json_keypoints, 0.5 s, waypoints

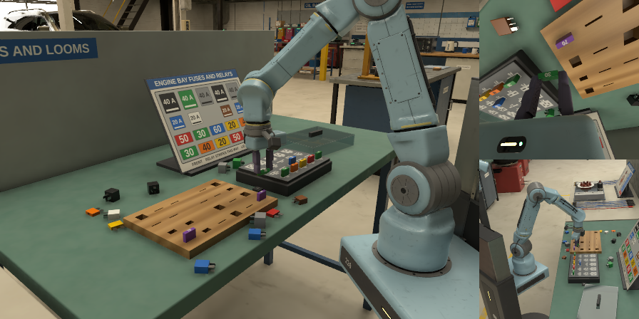R 369 -216 91, -3 5 -100, 91 41 -1, 28. Base. Camera 576 676 429, -16 -93 -33, -99 17 0
{"arm": {"points": [372.7, -222.6, 210.8, 347.1, -225.9, 91.2, 391.0, -206.2, 91.0]}, "base": [0.0, 0.0, 0.000]}

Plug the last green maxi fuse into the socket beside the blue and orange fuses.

{"arm": {"points": [358.9, -338.0, 201.9, 304.7, -293.8, 102.5, 337.0, -271.7, 102.4]}, "base": [-0.1, -0.2, 0.000]}
